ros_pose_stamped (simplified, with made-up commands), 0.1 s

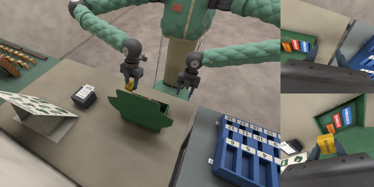R 762 -91 239, 17 -3 -99, 14 99 0, 44. L 639 180 162, 22 1 -98, -1 100 0, 56. Base. Camera 1186 187 781, -56 -30 -77, -43 90 -3
right_pose: {position: {x: 0.7621, y: -0.0905, z: 0.2388}, orientation: {x: 0.067, y: 0.994, z: -0.008, w: 0.085}}
right_gripper: {position: 0.0439}
left_pose: {position: {x: 0.6393, y: 0.1799, z: 0.1615}, orientation: {x: -0.004, y: 0.994, z: 0.003, w: 0.111}}
left_gripper: {position: 0.0563}
base: {forward: 0.0000, left: 0.0000, turn_left: 0.000}

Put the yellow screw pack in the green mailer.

right_pose: {position: {x: 0.7433, y: -0.0802, z: 0.1894}, orientation: {x: 0.023, y: 0.996, z: -0.003, w: 0.087}}
right_gripper: {position: 0.0392}
left_pose: {position: {x: 0.6397, y: 0.1800, z: 0.1618}, orientation: {x: -0.004, y: 0.994, z: 0.003, w: 0.111}}
